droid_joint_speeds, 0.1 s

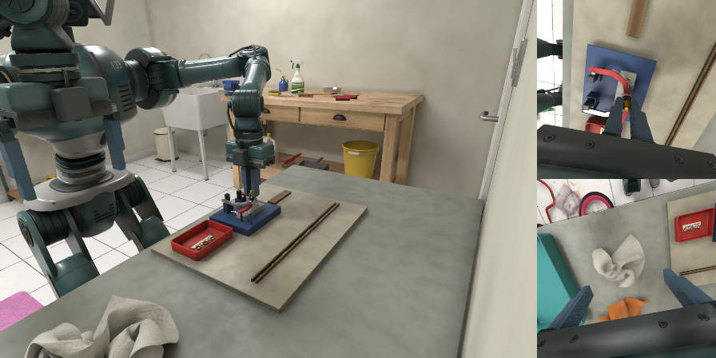R joints 115 48 -101 93 -73 97 -135, 476 -250 266, 0 0 -100, 0 100 0, 110. L joints 99 32 -109 96 -83 75 151, 473 133 94, -1 0 -100, 100 -1 -1, 12. Torso joints 386. Base. Camera 922 -445 413, -53 77 -37, 83 56 -3

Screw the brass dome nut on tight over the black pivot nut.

[0.00, 0.00, 0.00, 0.00, 0.00, 0.00, 0.00, 0.00, 0.00, 0.00, 0.00, 0.00, -0.01, 0.01, -2.15, 0.93, 0.000, 0.000, 0.000, 0.00]
